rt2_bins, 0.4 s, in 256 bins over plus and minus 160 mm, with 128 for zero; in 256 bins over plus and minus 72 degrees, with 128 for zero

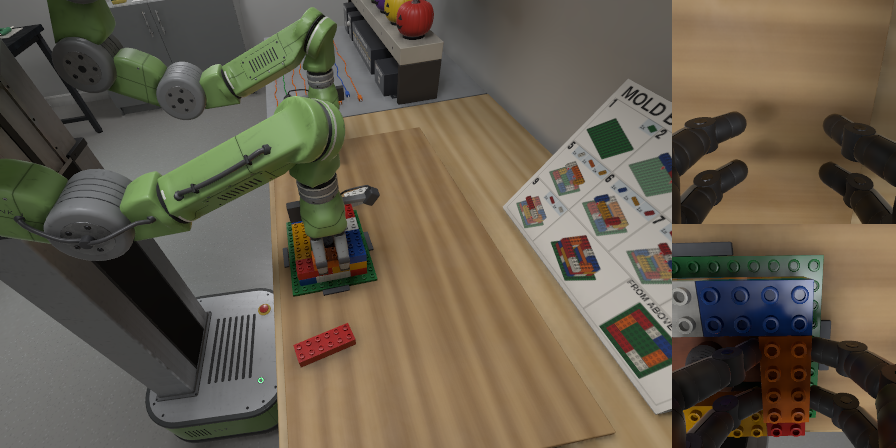R 426 -166 873, 1 -1 -100, 8 -100 1, 24, tips 18 -19 144, 18 22 145, -18 21 145, -18 -19 144. L 455 213 870, 0 0 -100, -6 100 0, 49, tips 19 33 146, 18 -33 147, -18 -33 147, -18 33 146. Base. Camera 440 -561 1356, 1 70 -72, 99 -10 -9

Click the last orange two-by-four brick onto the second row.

0 130 127 139 128 128 128 200 128 106 139 128 161 145 128 161 146 128 95 146 129 128 127 128 128 128 156 128 128 128 128 128 128 128 128 128 128 128 128 128 128 128
